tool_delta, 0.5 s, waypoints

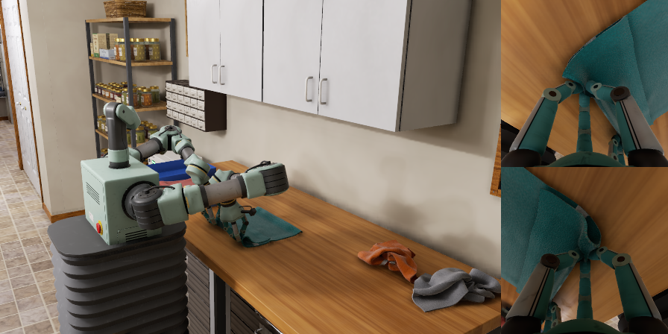R -38 735 1614, 25 96 16, -80 30 -52, 6, tips 0 -9 147, 10 7 145, -9 7 146. L -140 736 1770, 25 96 16, 80 -30 52, 5, tips 0 10 147, 7 -6 147, -10 -6 145. Base. Camera 765, 0 28 96, 100 -1 0

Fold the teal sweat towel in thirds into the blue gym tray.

R499436443486500500511t500523486i475484482m525484480 L498561441514500500513t500477486i475517479m525514482 B500500500
